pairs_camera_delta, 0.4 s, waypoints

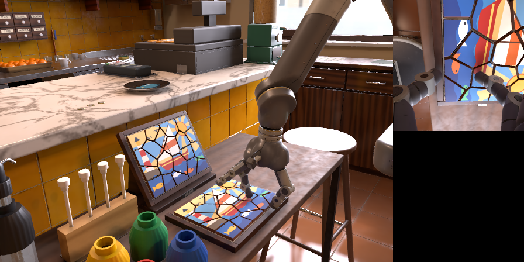R 178 177 918, -4 92 38, -77 -27 58, 55, tips 0 -40 175, 30 120 161, 0 38 178, -30 123 158. Base. Camera 517, -3 -94 -33

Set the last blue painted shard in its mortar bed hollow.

position x=-2 y=-53 z=-19 grip=+1 thumb thumb_x=+0 thumb_y=+0 thumb_z=+0 index index_x=+0 index_y=+5 index_z=-4 middle middle_x=+0 middle_y=+0 middle_z=+0 ring ring_x=+0 ring_y=+1 ring_z=-1 | base forward=+0 left=+0 turn_left=+0.0
